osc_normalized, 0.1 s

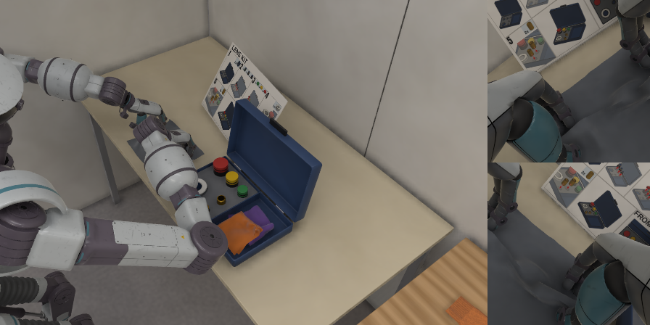R 672 106 20, 0 0 -100, 99 12 0, 28, tips 21 33 153, 30 81 154, 6 82 154. L 675 294 20, 0 0 -100, -99 15 0, 26, tips 21 -35 153, 30 -81 154, 6 -82 154. Base. Camera 71 -986 1263, 45 53 -72, 78 -63 2

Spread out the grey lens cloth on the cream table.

[0.000, 0.000, 0.000, 0.000, 0.000, 0.000, 0.99, 0.001, 0.019, -0.002, 0.000, -0.010, -0.007, 0.000, -0.007, -0.001, 0.000, 0.000, 0.000, 0.000, 0.000, 0.000, 1.00, 0.001, -0.018, -0.003, 0.000, 0.012, -0.002, 0.000, 0.006, -0.002, 0.000, 0.000, 0.000]
